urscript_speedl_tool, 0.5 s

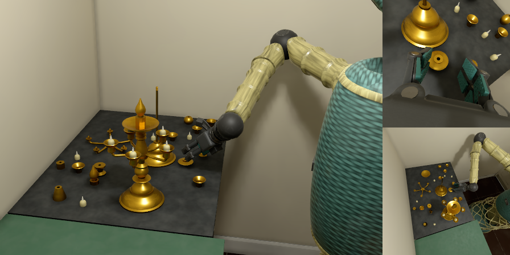R 39 712 1349, -46 70 54, 76 0 65, 67. Camera 772, 1 42 91, 100 -3 0

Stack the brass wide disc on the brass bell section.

speedl(in_tool([0.046, -0.029, -0.002, 0.21, 0.00, -0.23]), a=5)
rq_move(79)
